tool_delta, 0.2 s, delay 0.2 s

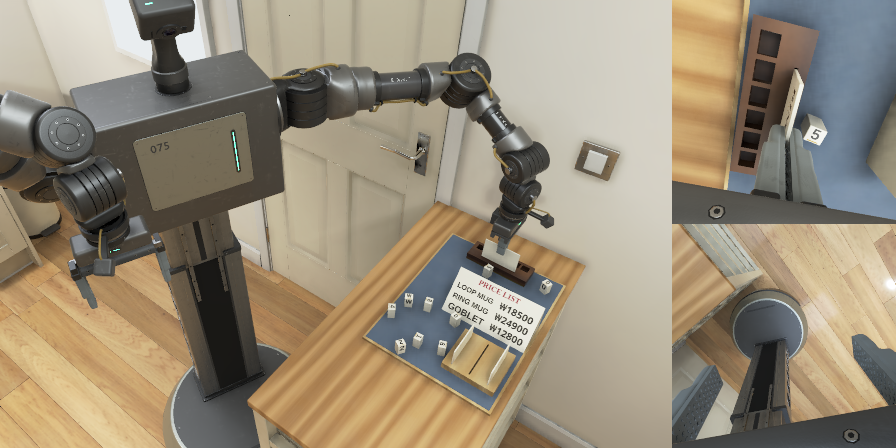R -344 697 601, 0 100 0, -88 0 -47, 110. L 435 1038 1022, 0 100 0, -62 0 -78, 2. Base. Camera 1129, 0 68 73, 100 0 0

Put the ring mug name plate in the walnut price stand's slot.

R500500500 L499500512500500500498 B500500500
